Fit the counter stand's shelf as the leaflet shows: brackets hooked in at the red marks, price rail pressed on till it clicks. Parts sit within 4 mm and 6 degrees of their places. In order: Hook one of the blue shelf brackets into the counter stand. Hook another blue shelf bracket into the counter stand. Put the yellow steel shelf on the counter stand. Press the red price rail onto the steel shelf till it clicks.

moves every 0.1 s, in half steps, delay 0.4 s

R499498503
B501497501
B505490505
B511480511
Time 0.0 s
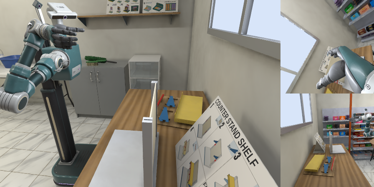C524 R442511422600508506505512401096t515488623i521606624m504606625r487607622l472604602e366573410

B517470516
B521462520
B524457523
R500500504 B526454525
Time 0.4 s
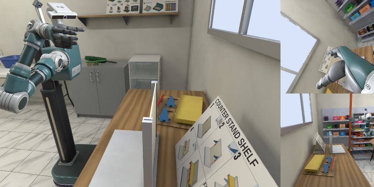C524 R445511420599508507506512401096t515488623i521606624m504606625r487607622l472604602e369573406

B526454524
B524456523
B521461520
B517468517
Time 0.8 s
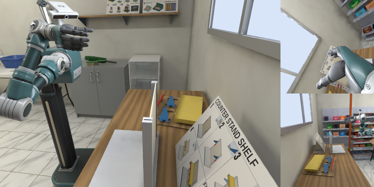C524 R457511409599508512511512401096t515488623i521606624m504606625r487607622l472604602e379573395

B513477512
B507488507
hold
hold
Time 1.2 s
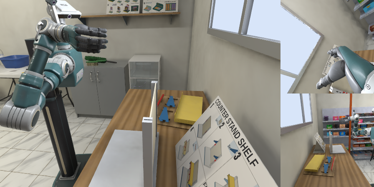C524 R475511396598508519518512402096t515488623i521606624m504606625r487607622l472604602e400573375

hold
hold
hold
hold
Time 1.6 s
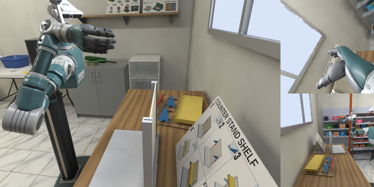C524 R477511396598508520519512402096t515488623i521606624m504606625r487607622l472604602e404572372

hold
hold
hold
R499500503
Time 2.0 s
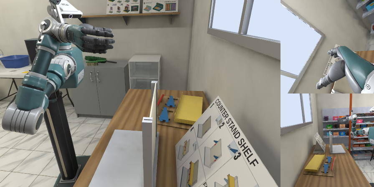C524 R478511395598508520519512403096t515488623i521606624m504606625r487607622l472604602e403573372

R503500505498498501500
R510502508497494502500
R516504514497492502500
R522506516495490503500e508514502
R529508522492488503500e515514505
R533510526492484503500e515516505
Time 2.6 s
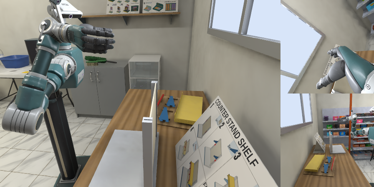C524 R478511395597509521520511403096t515488623i521606624m504606625r487607622l472604602e403573372

R538512530491482504500e512514504
R542514535489478505500e515514505
R545516540488476503500e519516507
R548518545488474503500e522518508
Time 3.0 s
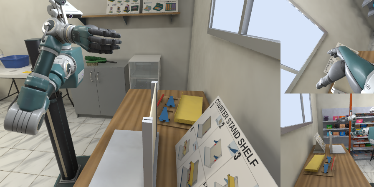C524 R483513399595512528527508404096t515488623i521606624m504606625r487607622l472604602e406574372

R551520550487472501500e523516509
R552520559487470501500e523516506
R551524565486468500500e527516509
R552524569484468498500e530514509
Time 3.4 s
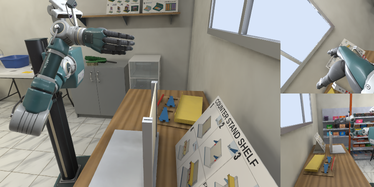C524 R492517406590517541541502409096t515488623i521606624m504606625r487607622l472604602e409576373

R551526572484466498500e534516512
R550526577483466496500e536514512
R546528579483468496500e536514512
R543530582485470495500e536512512
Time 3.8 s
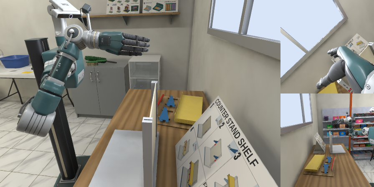C524 R502522418579522557559494420096t515488623i521606624m504606625r487607622l472604602e414577374

R539530582485470495500e536510512
R537532583485472495500
R534530583486476497500e543502515
R533530584484480498500e546496516
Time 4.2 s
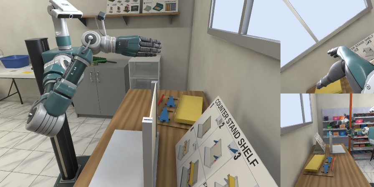C524 R511527432567527569574486434096t515488623i521606624m504606625r487607622l472604602e419578376

R528532584482480497500e542490513
R525532584481480496500e543486515
R521532581479482497500e542482513
R518532579479484497500e540476514
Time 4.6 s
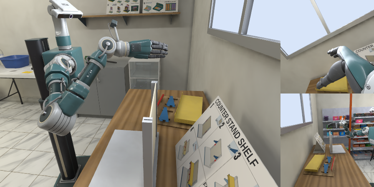C524 R518534448553533578585478451096t515488623i521606624m504606625r487607622l472604602e428578379

R513532580479484497500e536472512
R510534574476484496500e534470512
R508534571475484495500e536470515
R507534562475486495500e529468512
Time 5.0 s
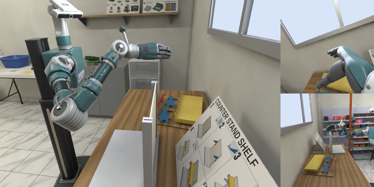C524 R523541465543543579590471467096t515488623i521606624m504606625r487607622l472604602e438576382

R505534559475486495500e530468514
R504532550477488494500e524466511
R502532544478488495500e521468510
R501528538480490494500e516466511
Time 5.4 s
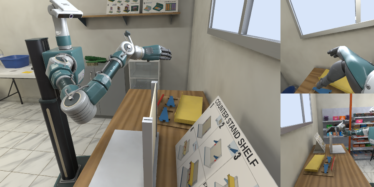C524 R526549481535555576592463484096t515488623i521606624m504606625r487607622l472604602e448569386

R502530532480492494500e515470509
R503528527480494494500e515474509
R502524522482494495500e513474509
R500518519486494497500e510474508
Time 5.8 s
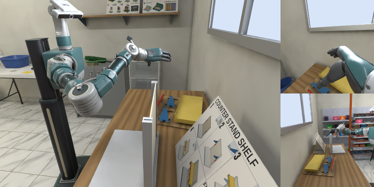C524 R527556490531565570591459497096t515488623i521606624m504606625r487607622l472604602e451564388

R499516513488496496500e506478506
R498514508489496498500e503488501
R500508507492498498500e503488501
R499506506494498499500
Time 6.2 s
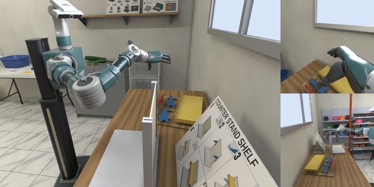C524 R528562495530573561589456509096t515488623i521606624m504606625r487607622l472604602e455556391

hold
hold
hold
hold
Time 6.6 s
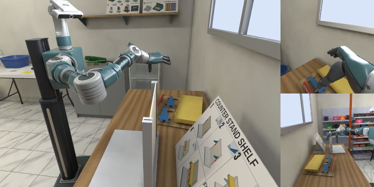C524 R528565496530576557588455513096t515488623i521606624m504606625r487607622l472604602e456554392

hold
R498498504
R496498505
hold
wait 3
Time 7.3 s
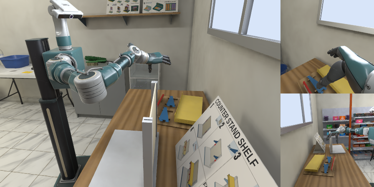C524 R528565496530577557588455514096t515488623i521606624m504606625r487607622l472604602e456554392

Ri501500500r500494501l500499500
Ri502500500m501500500r500467498l502482507
Rm502500500r502439474l505451500
Ri502500500r502446453l507438474
Rr504471452l505458454
Rr502494474l503487462
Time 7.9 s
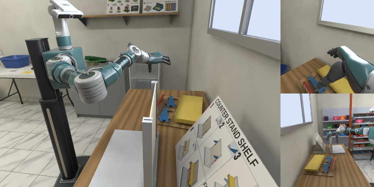C524 R528565497530577557588455514096t515488623i522605624m504606625r487602622l472603603e456554392

Rr500499492l501500483
Rr500500495l501500494
R498502504t500505501i500492501m500495500l500500496
R500508504497502502500t500510501i500486501m500489500
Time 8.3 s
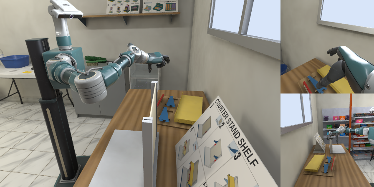C524 R528565497530577557588455514096t515488623i524605624m506606625r490540574l478538571e456554392

R505518508494504502500t500511501i500486500m500488500l500500499
R512530511489506502500t500513500i500489500m500488500
R519544514486508504500t500512500i500488500m500488500
R522554516483510506500t500512500i500489500m500488500
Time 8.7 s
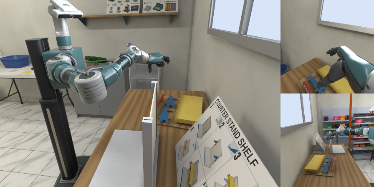C524 R528566497530577557588455514096t515491624i524600625m506603625r490540567l479539560e456554392

R525560520479512509500t500506500i500495500m500489500
R526560521479512509500t500504500i500497500m501495500
R528560525479512509500t500504500m501496500e539504549
R529560527480512510500t500504500e539502553
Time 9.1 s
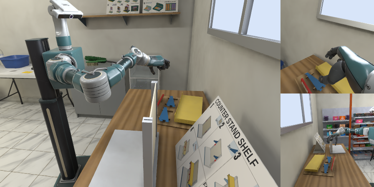C524 R531573498530582549590458514063t515507624i524583625m506587625r490540566l479539560e460555395

R530558528480512510500t500502500i500498500m500498500e539502556
R530558528482512509500t500509499i499495499m499495499r500501498l500500498e536504555
R530556528483514511500t500501500i499500500m499500500r500501500l501500500e535508561
R529558527482514512500i500502500e533512567
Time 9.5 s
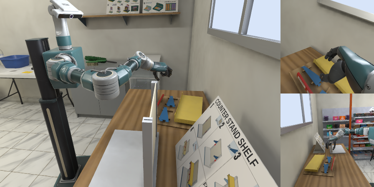C524 R536585502529589535593466512050t515513624i524578625m507579625r490540566l479539560e467557404

R527560528482514512500m500503500r500500501l500500501e531514570
R526566526482514512500e527512568
R525566524483516511500
R522566524482516509500
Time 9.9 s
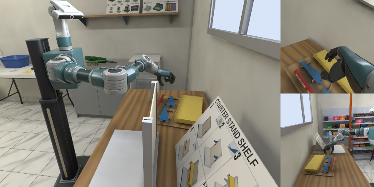C524 R543597507524595521596475507043t515518624i523576625m506576625r490540566l479539559e474558415

R519566521482514509500
R516560518484512508500
R511548514487510506500
R507532510491508504500
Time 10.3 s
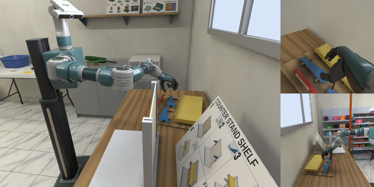C524 R549613511516599505599484499048t515516624i524578625m506578625r490540566l479539560e481561433

R503518505
R499508503
hold
hold
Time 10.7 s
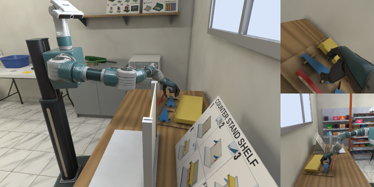C524 R551623514511599495599488493048t515516624i524578625m506578625r490540566l479539560e483565444

R499498503
hold
hold
R498504501
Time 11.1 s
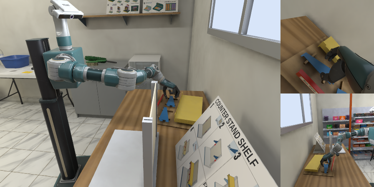C524 R551624514511599494599488493048t515516624i524578625m506578625r490540566l479539560e483566444

R497512499497500499500
R497524499e499504506
R498530501
R498528501
R497526502
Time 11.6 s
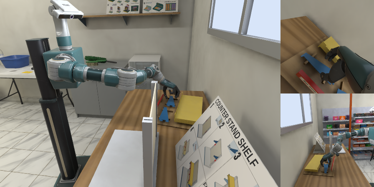C524 R552624514511599494599488493048t515516624i524578625m506578625r490540566l479539560e483566445

R497514502
hold
R498500501
Rt500506500i500495500m500496500
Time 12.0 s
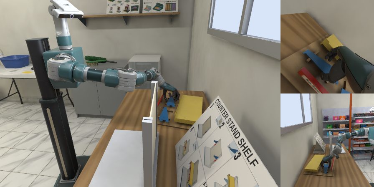C524 R552631514511599493599488493048t515516624i524578625m506578625r490540566l479539560e482568446

Rt500511500i500490500m500490500
Rt500512500i500488500m500489500
Rt500501500i500493500m500489500
Rt501506498i499499499m500500499r500500499l500500499
Rt501515497i499497499m500498498r500500497l501500497
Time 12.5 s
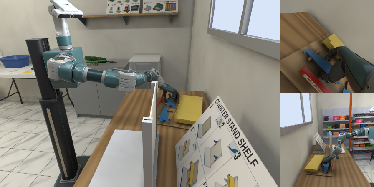C524 R551631514511599493599488493042t515518624i524575625m506576625r490540566l479539560e482569446

Rt502523495i499495498m500496497
Rt501519495i499493498m500493497r500500497l501501497
Rt500512497i499490498m500489497r500500497l501500497
Rt499503500i500492499m500490498r500500497l500500498
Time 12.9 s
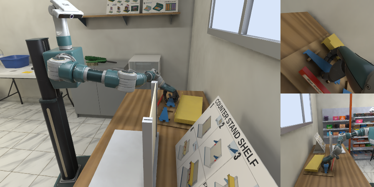C524 R551631514511599493599488493036t515521624i523571625m506572625r490540565l479539558e482569446

R498496501i500494499r500500497l500500498
R498492501t500503500i500496499m500495499r500500497l500500498
R501490502i500497500m500497500l500501498
R501488502t500502500i500499501m500499501r500501498l500501498
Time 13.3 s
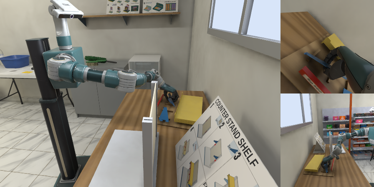C524 R552632514511599493599488493009t516539620i522562624m506564623r490540562l479539555e482569446

R501486502t500499501m500501502
R500486500t499497502r499501498l500501499
R500488500t500498501i500500501m500501501r499501499
R500494500r500501500l500500501
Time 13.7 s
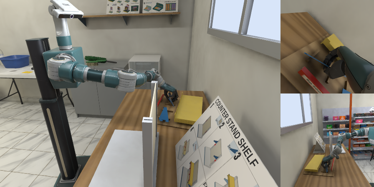C524 R552630514511599493599488493003t516540621i523558623m506558622r490540558l479540553e482568446

Rt500494501i501505501m500504501r500499509l501498508
Rt500491501i501506500m500505501
Rt500497501i501496500m500497501
Rt500500501i500496500m500496500l500500502
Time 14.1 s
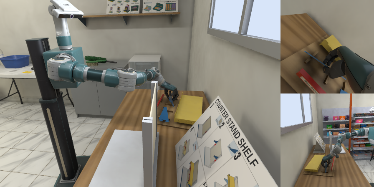C524 R552628513511599493599488493007t515537623i523558625m506559624r490541557l478541551e482567446

Rt500501500i500496500m500495500
Ri500495500m500495500
hold
Ri499500500m500495500
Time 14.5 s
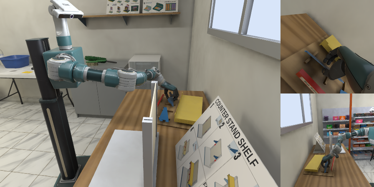C524 R553628513511599493599488493015t515530624i524560625m506561625r490540566l479539559e482567446

Rt500502500i499499500m500499500
Rt500509498i499496498m500497498r500500499l500500499
Rt501515496i499492497m499494496r500500497l500500497
Rt502518494i498490496m499491495l501500497
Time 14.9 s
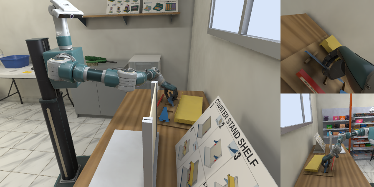C524 R553628513512599493599488493011t515530624i524556626m506555626r490540566l479539560e482567446

R497500502496504500500t502513495r500500497
R498500504482506502500i498492498m500493497r500500497l501501497
R498502508471510502500t501511496
R498504508466510503500i499492497m500492497r500500497l500500498
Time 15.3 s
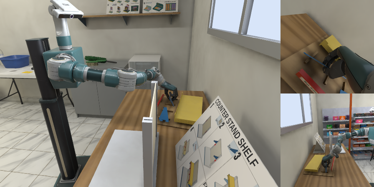C524 R553628513511599493599488493000t515537623i523552624m506552624r490540563l479539557e482567446

R498504508466512503500r500501497l500500498
R498504508466512503500
R498506508463512502500
R498506508465510501500m498493495r500501498l500501498e483524585
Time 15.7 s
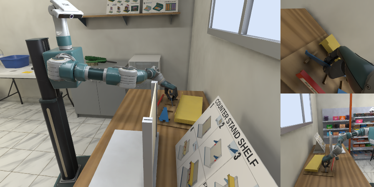C524 R553628514510597477599488489000t515538622i523551625m507552624r490540560l479540554e483566455

R497504507472508501500
R495504503485506503500
Rt504511496r500501499l500501499
hold
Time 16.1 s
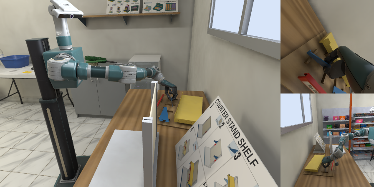C524 R553628514506590457598486485000t514538622i524551624m507552625r490541558l479540553e482566467

hold
R497490499e500506500
R497480499e499504491
R496468498t503513496i498493497m500493497r499501500e501500487
